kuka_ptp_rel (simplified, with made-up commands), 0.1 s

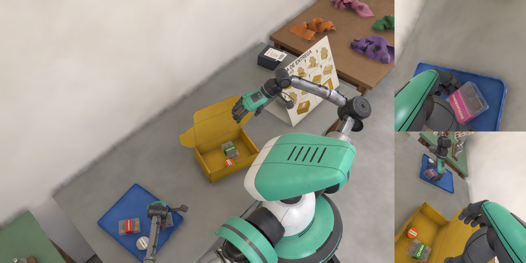R joints 66 84 -28 125 116 -71 -30, 404 -223 318, 24 4 -97, 34 93 13, 73, tips 15 2 124, 21 91 125, 4 91 126, -13 91 122, -27 93 108. L joints 84 77 -94 120 65 -52 16, 444 260 27, -10 18 -98, -83 53 18, 75, tips 15 -2 124, 21 -91 126, 4 -91 125, -13 -93 122, -28 -93 108. Torso joints 231. Base. Camera -154 502 1378, 48 -39 -78, -70 -71 -7

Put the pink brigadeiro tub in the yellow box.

L: GRIP(66.5)
L: SET_thumb({thumb_x 0.0, thumb_y -1.1, thumb_z 0.0})
L: SET_index({index_x 0.0, index_y 1.4, index_z 0.0})
L: SET_middle({middle_x 0.0, middle_y 1.0, middle_z 0.0})
L: SET_ring({ring_x 0.0, ring_y 1.2, ring_z 0.0})
L: SET_little({little_x 0.0, little_y 1.0, little_z 0.0})
